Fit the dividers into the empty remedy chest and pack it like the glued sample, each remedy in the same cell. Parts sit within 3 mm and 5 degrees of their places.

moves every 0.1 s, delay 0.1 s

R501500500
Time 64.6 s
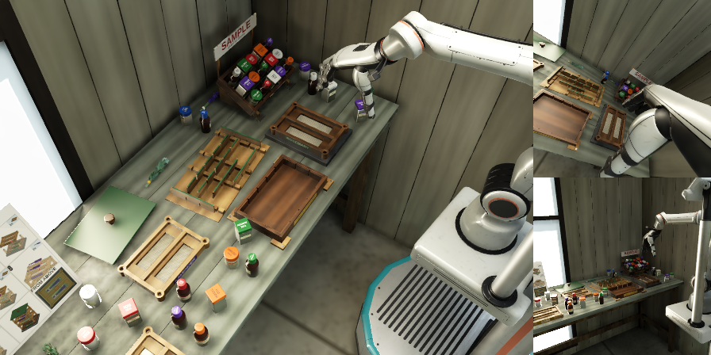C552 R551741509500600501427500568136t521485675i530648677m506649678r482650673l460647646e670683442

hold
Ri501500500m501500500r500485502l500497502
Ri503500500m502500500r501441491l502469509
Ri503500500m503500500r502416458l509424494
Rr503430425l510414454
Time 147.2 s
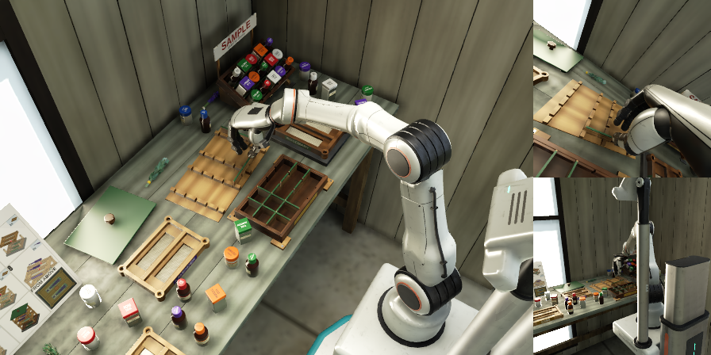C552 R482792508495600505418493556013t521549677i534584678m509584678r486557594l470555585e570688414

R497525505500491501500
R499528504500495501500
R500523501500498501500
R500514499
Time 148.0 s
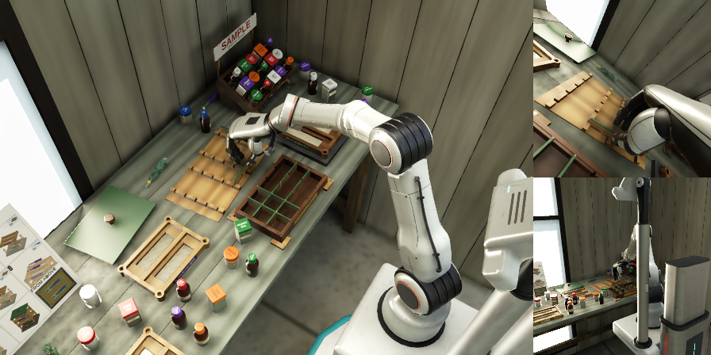C552 R480806511494600503411493544013t521549677i534584678m509584678r486557594l470555585e565693423

hold
hold
R500499499
hold
R500499499
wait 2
R501501499
R501504499
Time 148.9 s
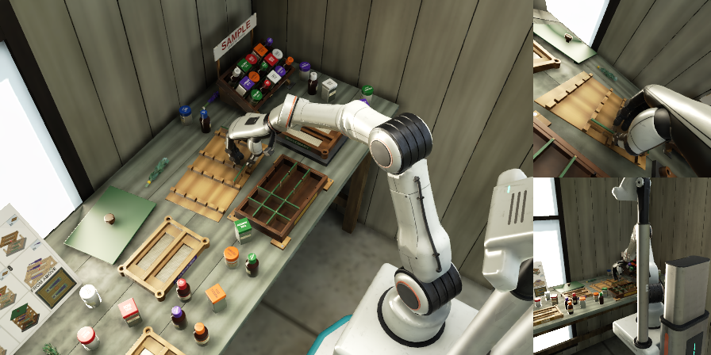C552 R480806511494600503411493544013t521549677i534584678m509584678r486557594l470555585e565693423

R501508499
R501510499
R501509499
R501506499
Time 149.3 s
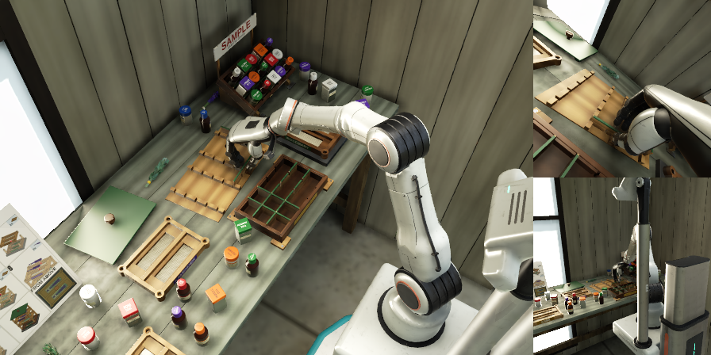C552 R480811510494600503411494544013t521549677i534584678m509584678r486557594l470555585e564694424

hold
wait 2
Rt500505500i500496500m500495500
hold
Rt500505500i500495500m500495500
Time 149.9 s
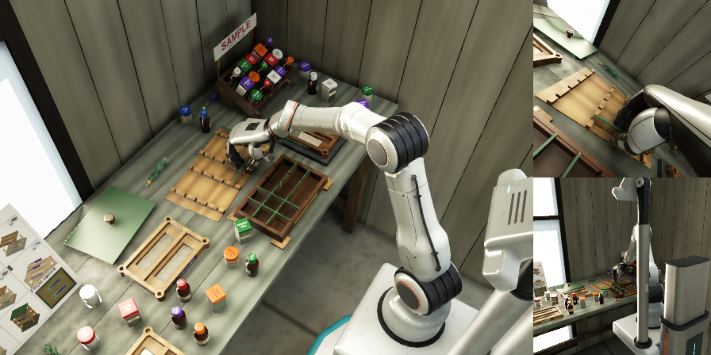C552 R480812510494600503411493544011t522550677i534583678m509583678r486557594l470555585e563694425

Rt500505500i500495500m500495500
Rt500505500i500495500m500495500
Rt500500499i500495500m500500499
Rt501512496i498495498m499495497r500500498l500500498
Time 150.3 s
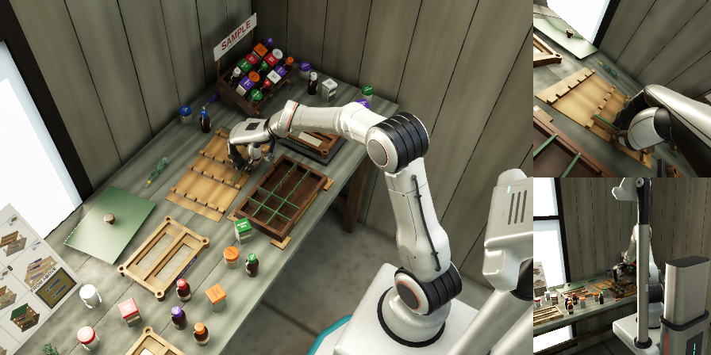C552 R480812510494600503411493544001t522555677i534577678m509577679r486557594l470555585e563694425

Rt502524490i497491495m499490494r500500496l500500496
Rt504534486i496487494m499485493r500500496l501500496
Rt504532487i497486494r500500496l501501496
R501496499t504530487r500500496l501501496
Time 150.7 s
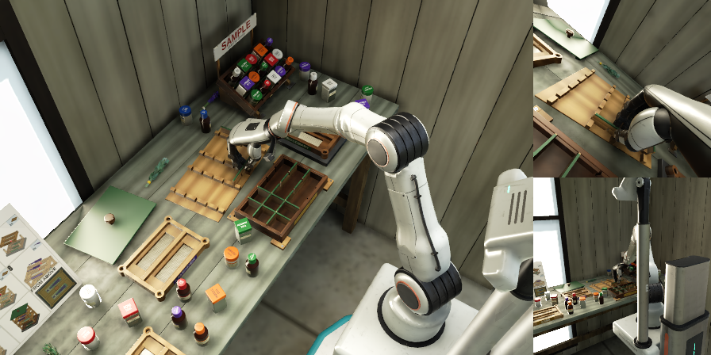C552 R480812510494600503411493544000t521557676i533577678m509577677r486557590l470555581e563694425

R501492499r500501496
R501484500r500501496l501501497
R501476500r500501496l500501497
R501476500
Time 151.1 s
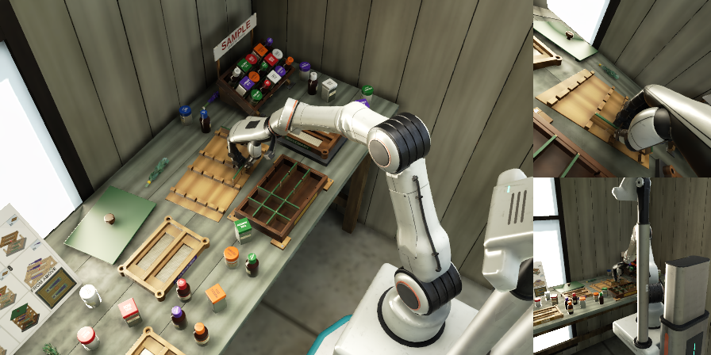C552 R480808510494600503411493544000t522558676i534577678m510577678r486557585l470557577e564693424

R500482499r499501497l500501497
R500490499
R501496499m498485492r499502498l500501498
hold
